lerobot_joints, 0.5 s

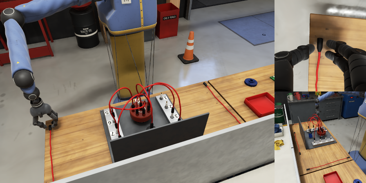R joints 80 72 -101 83 -69 -1 9, 669 -726 41, -1 0 -100, -3 100 0, 26, tips 0 -25 177, 15 24 178, -15 24 178. Torso joints 839. Base. Camera 1593 -407 1003, -72 20 -67, 30 95 -4
{"j1.pos": 79.8, "j2.pos": 72.2, "j3.pos": -101.3, "j4.pos": 82.5, "j5.pos": -69.1, "j6.pos": -0.6, "j7.pos": 8.6, "grip.pos": 17, "thumb_x.pos": 0.0, "thumb_y.pos": -25.2, "thumb_z.pos": 176.6, "index_x.pos": 15.2, "index_y.pos": 23.5, "index_z.pos": 177.8, "middle_x.pos": -15.2, "middle_y.pos": 23.7, "middle_z.pos": 177.9, "t1.pos": 838.6, "forward.pos": 0.0, "left.pos": 0.0, "turn_left.pos": 0.0}

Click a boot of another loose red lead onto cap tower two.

{"j1.pos": 78.0, "j2.pos": 71.6, "j3.pos": -101.4, "j4.pos": 81.6, "j5.pos": -67.1, "j6.pos": -0.7, "j7.pos": 8.3, "grip.pos": 17, "thumb_x.pos": 0.0, "thumb_y.pos": -25.5, "thumb_z.pos": 176.7, "index_x.pos": 15.2, "index_y.pos": 23.9, "index_z.pos": 177.9, "middle_x.pos": -15.2, "middle_y.pos": 23.8, "middle_z.pos": 177.8, "t1.pos": 838.6, "forward.pos": -0.1, "left.pos": 0.0, "turn_left.pos": 0.0}
